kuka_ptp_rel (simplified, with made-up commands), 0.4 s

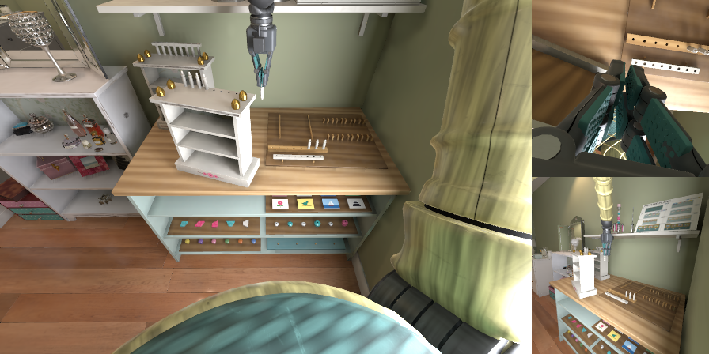R joints 149 25 17 88 -32 -68 51, 793 -328 320, 0 -1 -100, -58 -82 1, 5. Torso joints 516. Base. Camera 123 -34 615, 63 -29 -73, -42 -91 0

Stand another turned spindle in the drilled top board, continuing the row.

PTP_REL {A1 -0.50, A2 -5.81, A3 3.38, A4 -6.07, A5 4.80, A6 -4.99, A7 4.82}
GRIP(0.0)
SET_torso({t1 -0.9})
